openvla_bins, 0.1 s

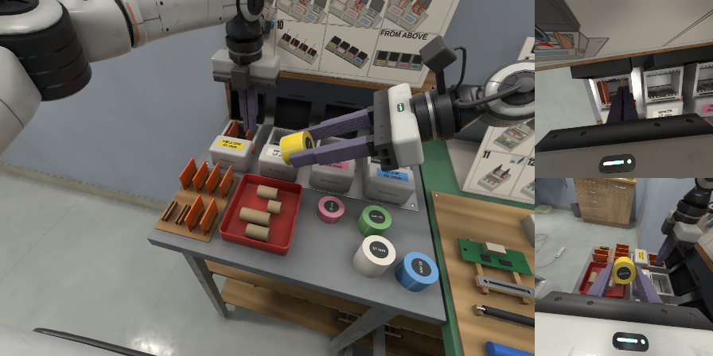R 57 -51 412, -83 16 53, 27 -72 64, 50. L -42 -125 599, 0 66 75, 96 20 -18, 2. Base. Head 12 49. Camera 426, 0 -66 -75

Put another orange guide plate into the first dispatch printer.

128 128 128 128 128 128 80 128 128 129 128 128 128 33 128 128 128 128 128
